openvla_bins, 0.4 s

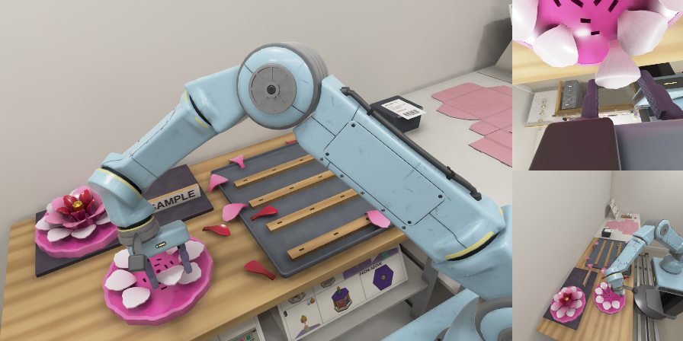R -180 199 654, 23 93 28, 87 -33 36, 52. Base. Camera 615, -8 -81 -59

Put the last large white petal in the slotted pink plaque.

118 143 131 128 131 128 155 128 128 128
